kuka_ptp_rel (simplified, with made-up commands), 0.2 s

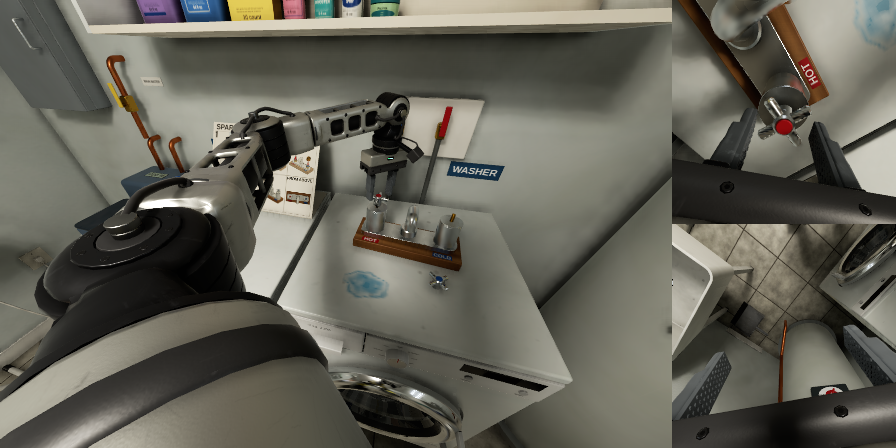R joints -12 133 39 94 -45 104 -151, 358 -310 420, 0 0 -100, 0 100 0, 110. L joints 90 60 -83 70 -92 96 -90, 501 442 164, 0 0 -100, -99 17 0, 52. Torso joints 439. Base. Head 55 38. Camera 90 71 475, 46 64 -61, 82 -58 0

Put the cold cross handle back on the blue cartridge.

L: PTP_REL {A1 1.89, A2 -1.10, A3 1.02, A4 2.77, A5 0.54, A6 2.77, A7 8.62}
